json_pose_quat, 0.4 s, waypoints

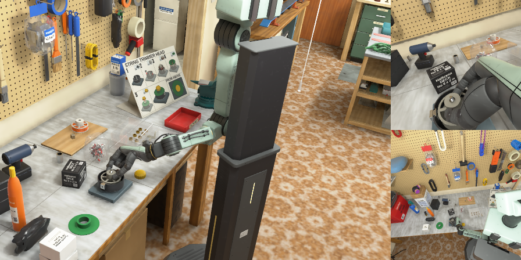R 126 491 86, -1 75 -67, 100 1 0, 16, tips 20 31 148, 20 80 150, 8 52 83, -13 49 74. Base. Camera -1136 1157 1128, 66 -56 -50, -60 -80 10
{"arm": {"position": [0.126, 0.491, 0.086], "rotation": [0.291, -0.641, -0.649, -0.287], "gripper": 0.016, "thumb": [0.020, 0.031, 0.148], "index": [0.020, 0.080, 0.150], "middle": [0.008, 0.052, 0.083], "ring": [-0.013, 0.049, 0.074]}, "base": [0.000, 0.000, 0.000]}

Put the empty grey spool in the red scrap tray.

{"arm": {"position": [0.126, 0.491, 0.102], "rotation": [0.294, -0.639, -0.650, -0.288], "gripper": 0.001, "thumb": [0.020, 0.038, 0.147], "index": [0.021, 0.073, 0.149], "middle": [0.008, 0.052, 0.078], "ring": [-0.013, 0.050, 0.069]}}
